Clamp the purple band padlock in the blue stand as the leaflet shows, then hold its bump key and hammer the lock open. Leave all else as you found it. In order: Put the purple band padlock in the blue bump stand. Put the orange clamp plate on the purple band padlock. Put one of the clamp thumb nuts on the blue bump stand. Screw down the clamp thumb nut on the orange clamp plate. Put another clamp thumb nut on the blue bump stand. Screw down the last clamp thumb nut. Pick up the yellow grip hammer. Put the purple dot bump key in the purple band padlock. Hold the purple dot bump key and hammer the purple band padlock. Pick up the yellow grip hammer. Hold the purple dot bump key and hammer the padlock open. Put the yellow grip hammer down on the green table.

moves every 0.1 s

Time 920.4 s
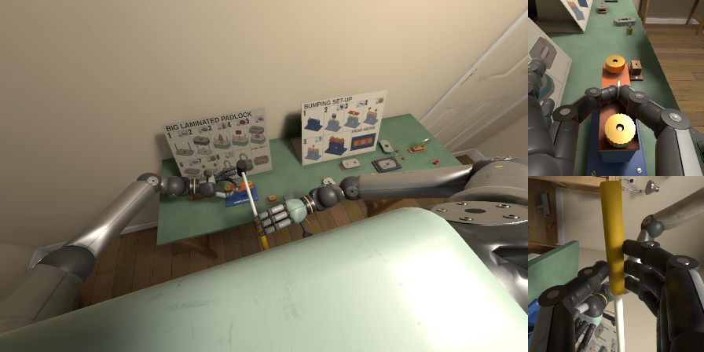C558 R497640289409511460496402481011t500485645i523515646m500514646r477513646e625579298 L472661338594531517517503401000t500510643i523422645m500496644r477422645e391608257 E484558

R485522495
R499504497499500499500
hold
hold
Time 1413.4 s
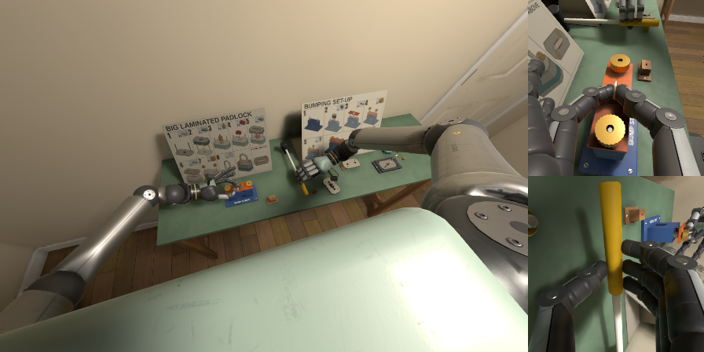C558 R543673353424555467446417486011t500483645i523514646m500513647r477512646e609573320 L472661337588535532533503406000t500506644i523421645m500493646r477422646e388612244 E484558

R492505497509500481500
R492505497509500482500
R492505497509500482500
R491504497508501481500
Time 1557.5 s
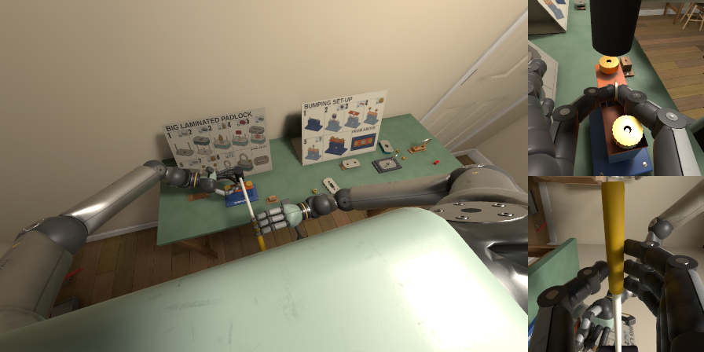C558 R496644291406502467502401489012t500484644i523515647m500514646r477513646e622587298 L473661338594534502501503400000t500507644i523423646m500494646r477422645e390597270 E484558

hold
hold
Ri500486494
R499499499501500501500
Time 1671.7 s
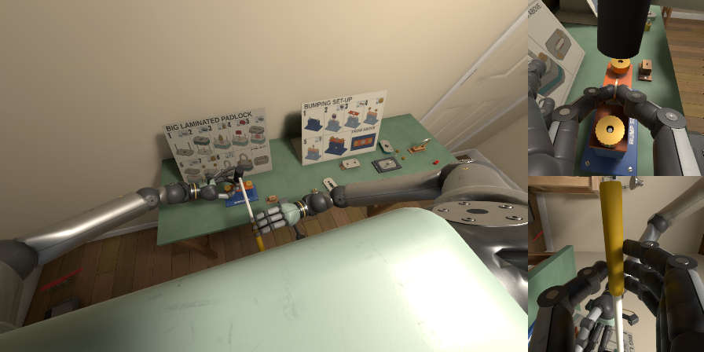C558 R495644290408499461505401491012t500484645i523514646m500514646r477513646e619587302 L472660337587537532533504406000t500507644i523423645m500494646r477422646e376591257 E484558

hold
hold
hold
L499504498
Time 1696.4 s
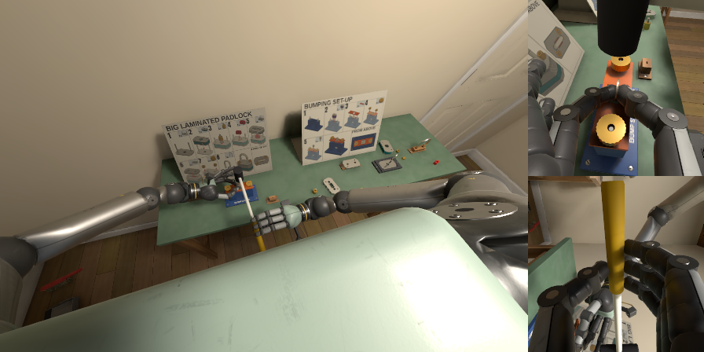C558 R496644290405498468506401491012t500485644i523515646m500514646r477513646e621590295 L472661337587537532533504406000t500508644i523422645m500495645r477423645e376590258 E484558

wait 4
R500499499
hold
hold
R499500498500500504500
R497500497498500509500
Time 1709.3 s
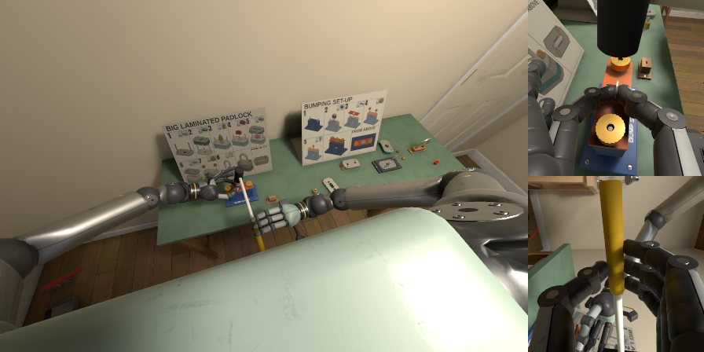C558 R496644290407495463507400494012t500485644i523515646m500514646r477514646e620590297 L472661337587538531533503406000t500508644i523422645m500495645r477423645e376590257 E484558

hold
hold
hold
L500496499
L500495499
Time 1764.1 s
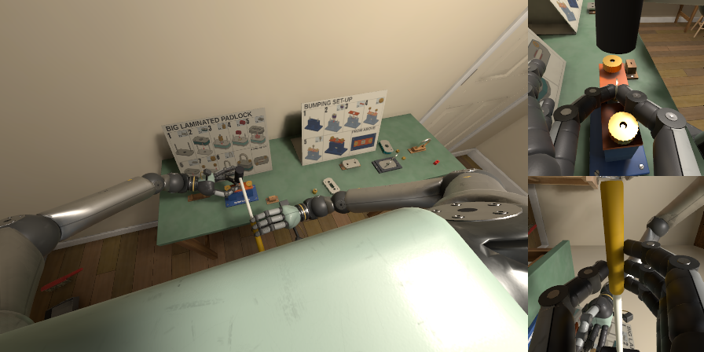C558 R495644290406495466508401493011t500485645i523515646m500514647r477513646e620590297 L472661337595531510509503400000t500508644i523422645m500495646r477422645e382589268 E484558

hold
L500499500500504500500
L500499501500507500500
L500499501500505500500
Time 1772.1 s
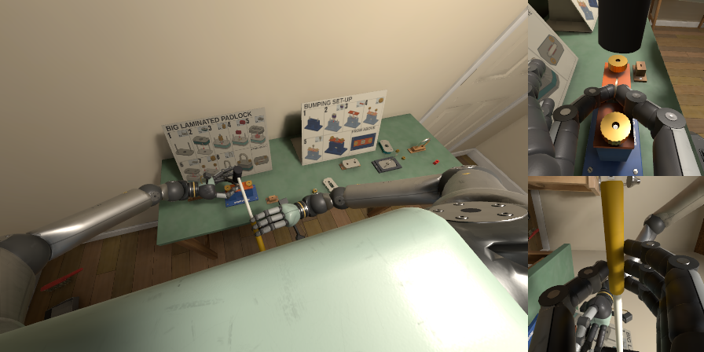C558 R495644291407497462507401491011t500485645i523515646m500514647r477513646e619590299 L472661338592530525525504403000t500507644i523422645m500494646r477422645e379593260 E484558

L499499502500518501500
L499499503499516500500
hold
hold
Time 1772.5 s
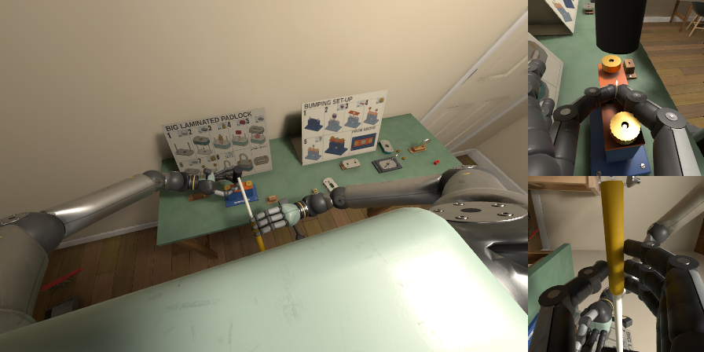C558 R495644290407496462507401491011t500485645i523515646m500514647r477513646e619589299 L472661337595530507506503400000t500508644i523422645m500495646r477422645e383589270 E484558

L499499499
hold
L500499497500488500500
L501499494501474500500e477515451
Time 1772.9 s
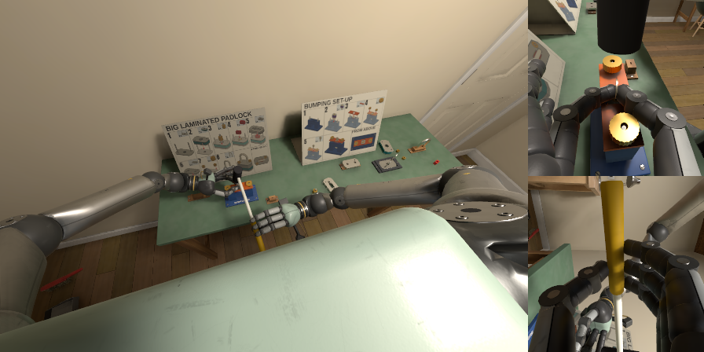C558 R495644290407496462507401491011t500485645i523515646m500514647r477513646e619589298 L472661337594531514513503401000t500508644i523422645m500495646r477422645e381591265 E484558

L499497494501477500500e483511460
L499496496500490500500e494504483
hold
hold
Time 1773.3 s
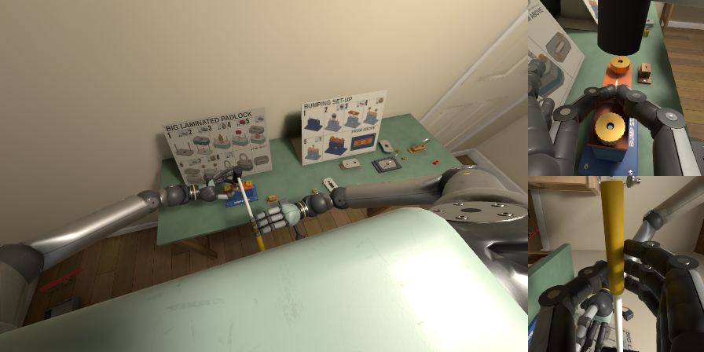C558 R495644290407497462507401491011t500485645i523515646m500514647r477513646e619589299 L472661337589531533533503406000t500507644i523422645m500494646r477422645e377594255 E484558

L499497500500505500500
L499498501500511500500
L499498501500509500500
L499498500500504500500
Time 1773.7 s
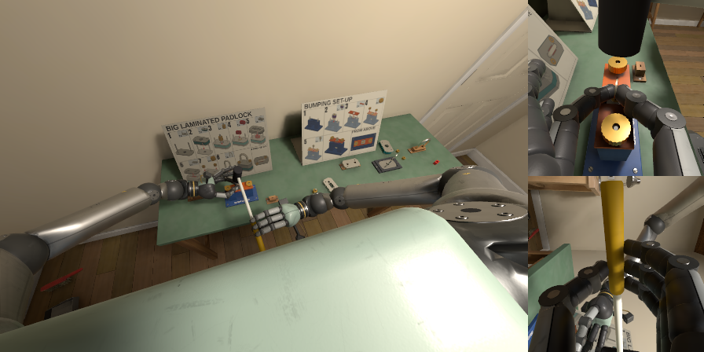C558 R495644290407496462507401491011t500485645i523515646m500514647r477513646e619589299 L472661337592531523523503403000t500507644i523422645m500494646r477422645e379592260 E484558

hold
hold
R503478495507502502500
R504457491514503503500e519472495
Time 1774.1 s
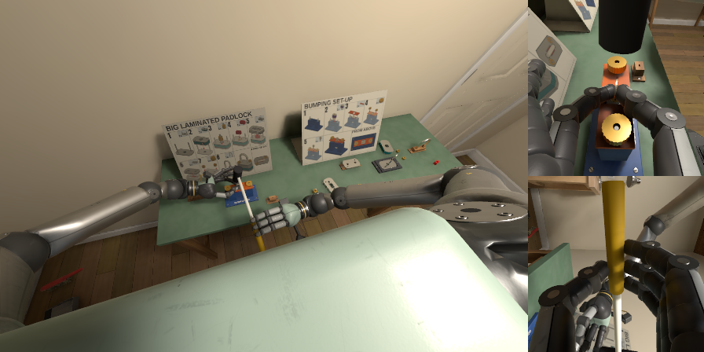C558 R496640290407497463508401488011t500485645i523515646m500514647r477513646e621587298 L472660337592531522523503403000t500507644i523422645m500494646r477422645e379592260 E484558

R489450490516503504500e513477500
R474455490515503505500e500493505
R479479494507501503500
R495511499497499500500 L499499499
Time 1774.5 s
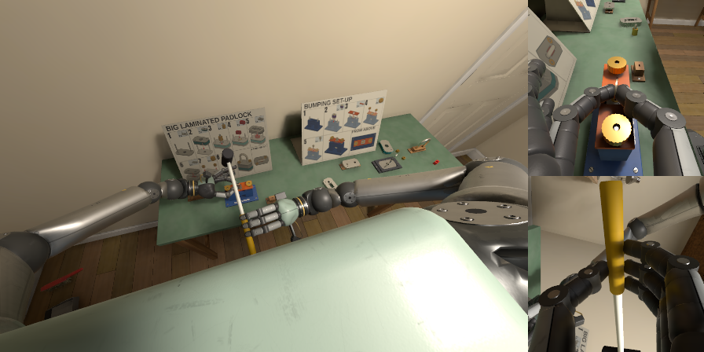C558 R489624287406499466512406469011t500485645i523515646m500514647r477514646e624582299 L472660337592531522523503403000t500507644i523422645m500494646r477422645e379592261 E484558

R512550506484498495500 L499501499
R522578511475496492500 L499504499
R526591514471496490500 L499506499
R522549510484498494500 L499507499
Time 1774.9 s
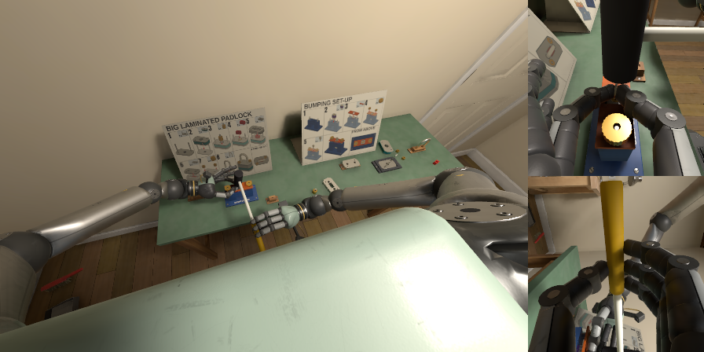C558 R497653291407497462503400502011t500485645i523513646m500514647r477516647e616594299 L472661338592531523523504403000t500507644i523422645m500494646r477422645e379592262 E484558

R517473501509501502500i500491496m500488495r500486494
R514420494526504508500i500494498r500482493 L499504498
R504434493521503507500i500489496r500488495e528457494
R483497496501500501500i500487495r500490497
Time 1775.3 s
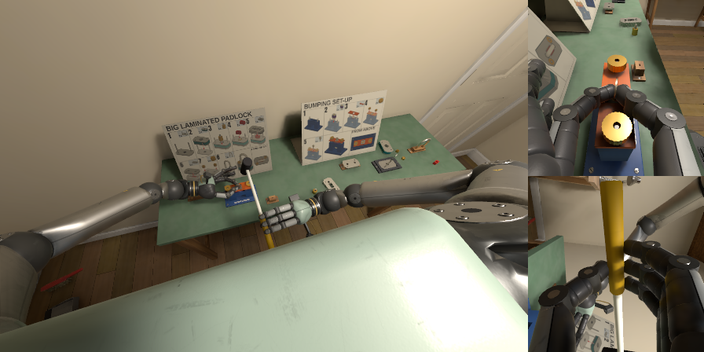C558 R502634291406499465509402480011t500485645i523515646m500514646r477514646e626579297 L472661338592531523523504403000t500507644i523422645m500494646r477422645e379593262 E484558

R473535500489498497500
R483526501
R495507500498500499500
hold
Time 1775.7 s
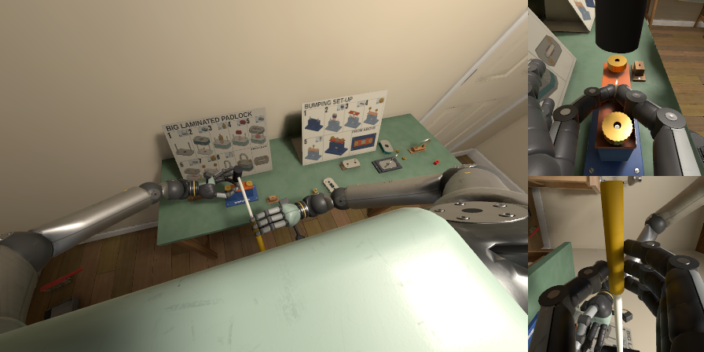C558 R495644291407497463506401491011t500485645i523515646m500514646r477513647e620589299 L472661337593530522522503403000t500507644i523422645m500494646r477422645e380592261 E484558

hold
hold
L499502500500509500500
L499499502500517500500
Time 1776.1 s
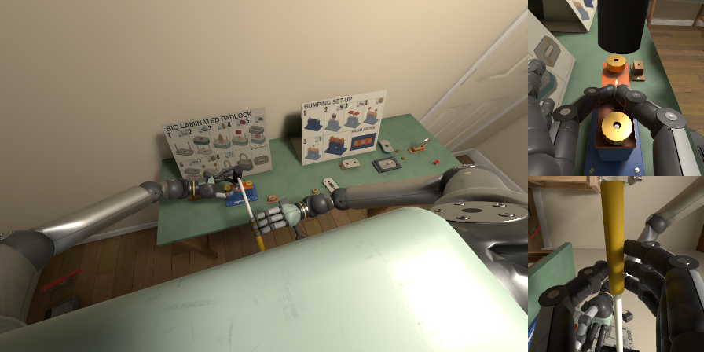C558 R495643291407498464506401491011t500485645i523515646m500514646r477513647e620589300 L472661338594530518518504402000t500507644i523422645m500494646r477422645e380592264 E484558

L499499502499513501500
hold
hold
hold
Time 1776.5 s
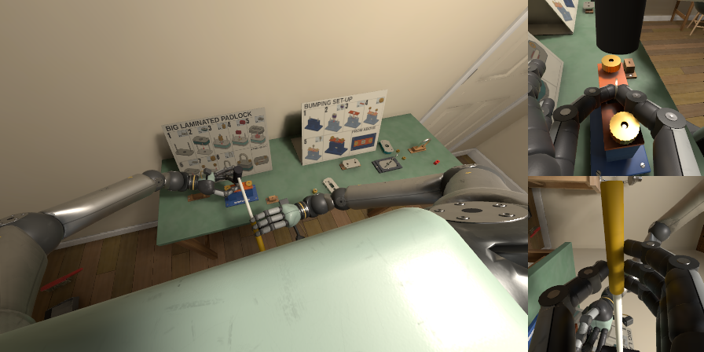C558 R495643290407497464506401491011t500485645i523515646m500514646r477513647e620589299 L472661338595531507507503400000t500507644i523422645m500494646r477422645e383589270 E484558

Rm500488496r500489495 L500499498500493500500
L500499496500485500500
L500499495501482500500
L500499495501483500500
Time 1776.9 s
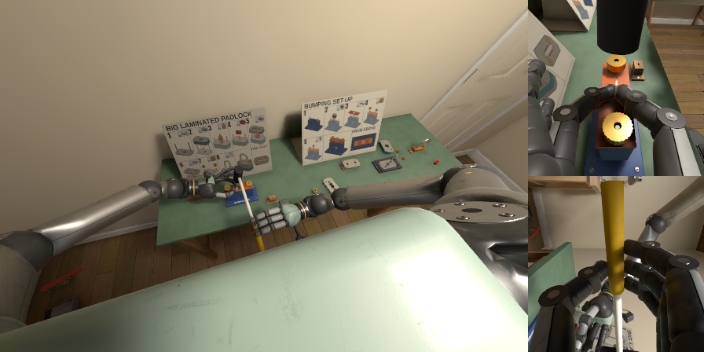C558 R495643290407498464506401491011t500485645i523515646m500514647r477513646e620589299 L472661337592531524524504403000t500507644i523422645m500494646r477422645e379593259 E484558

R500499499 L499499497500489500500
hold
hold
hold
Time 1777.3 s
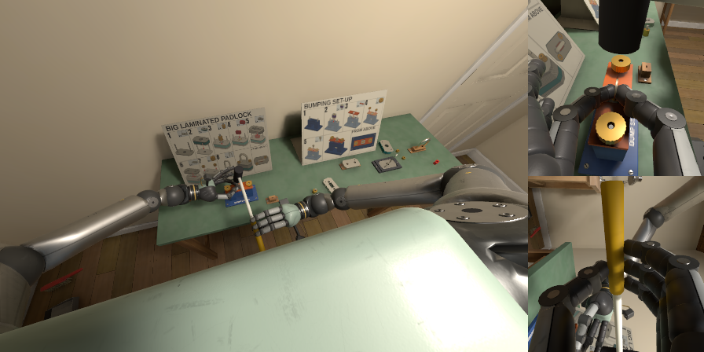C558 R495643290407498464506401491011t500485645i523515646m500514647r477513646e620589299 L472661337589532533533503406000t500507644i523422645m500494646r477422645e377595255 E484558

L499502498e501499503
L499504498e502500503
L499504498e502501502
Le501501501
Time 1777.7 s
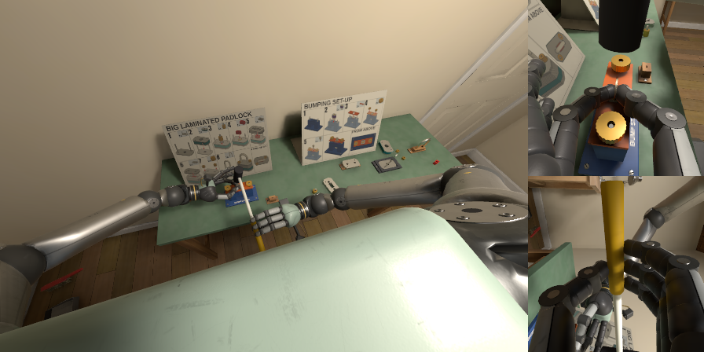C558 R495644291407498464506401491011t500485645i523515646m500514647r477513646e619589299 L472661337589531533533504406000t500507644i523422645m500494646r477422645e377595255 E484558

hold
hold
L499501498
L499499498
L499498498
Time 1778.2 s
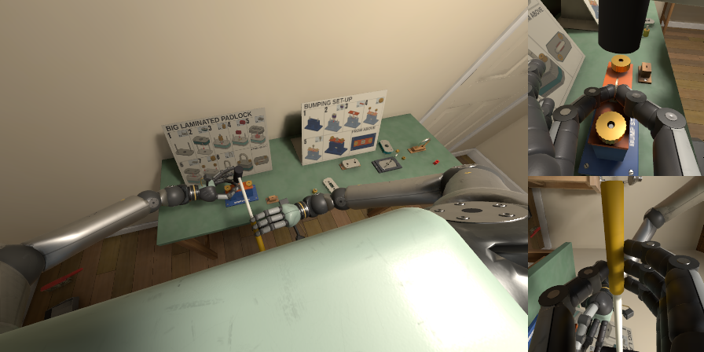C558 R495644291407497464506401491011t500485645i523515646m500514647r477513646e619589299 L472661337589531533533504406000t500507644i523422645m500494646r477422645e377594255 E484558

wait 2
Lt500484492m500525486
Lt500495498m500509496
Lt500501500m500500499
Lm500500499
L500499499t500501499m500500499
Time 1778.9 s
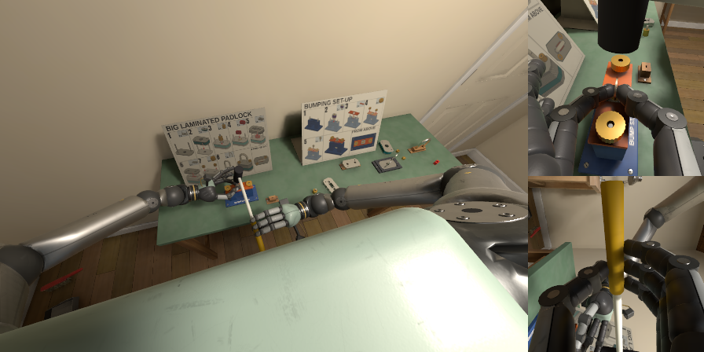C558 R495643290407498464506401491011t500485645i523515646m500514647r477513646e620589299 L472661337589531533533503406000t500509645i523422645m500492646r477422645e377594255 E484558

hold
Lt500503500m500498500
Lt500506500i500492496m500494500r500492496
Lt500507500i500486492m500494500r500486492
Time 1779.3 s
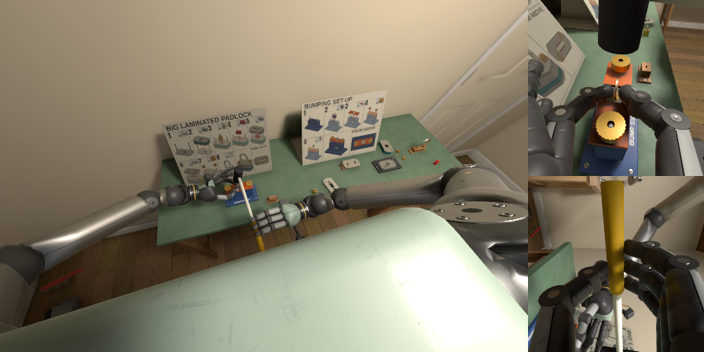C558 R495644290407498464506401491011t500485645i523515646m500514647r477513646e620589299 L472661337589531533533504406006t500513644i523418643m500488646r477418643e377594255 E484558

Lt500504500i500486492m500496500r500486492
Lt500502501i500487491r500487491
Li500489492r500489492
Li500491493r500491493
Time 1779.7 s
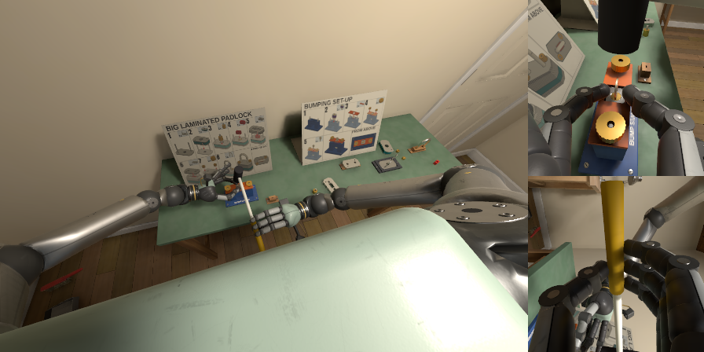C558 R495644290407498464506401491011t500485645i523515646m500514647r477513646e620589299 L472661337589531533533503406012t500516645i523402633m500486646r477402633e377594255 E484558

hold
hold
L501499499499500503500i500498499r500498499
L502498500498500505500
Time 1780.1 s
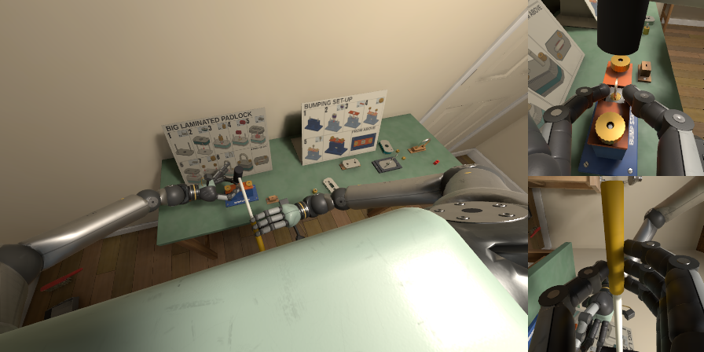C558 R495644290407498464506401491011t500485645i523515646m500514647r477513646e620589299 L472661337588534532533503406012t500516645i523397629m500486646r477397629e377594255 E484558

L501498500499500504500
hold
L500499498
Li500498498r500498498
Lt500498500i500498498m500501500r500498498
Lt500495500m500504500
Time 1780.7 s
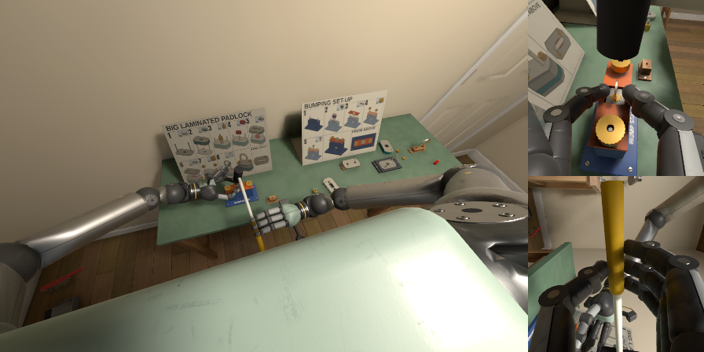C558 R495644290407498464506401491011t500485645i523515646m500514647r477513646e620589299 L472661337587536532533504406012t500516645i523399631m500486646r477399631e376592256 E484558

Lt500495500
Lt500495500i500498498m500504500r500498498
Lt500495500m500504500
Lt500495500m500504500
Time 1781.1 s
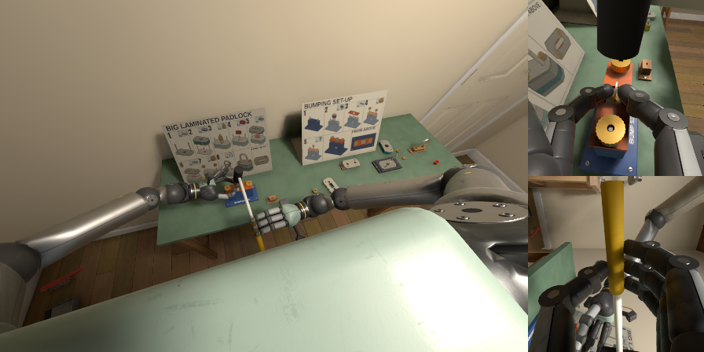C558 R495644290407498464506401491011t500485645i523515646m500514647r477513646e620589299 L472661337587536532533504406002t500510645i523400631m500490646r477400631e376592256 E484558

Lt500496500m500504500
Lt500499500m500501500
Lt500498498i500499499m500503498r500499499
Li500501500r500501500
Lt500496498m500504498
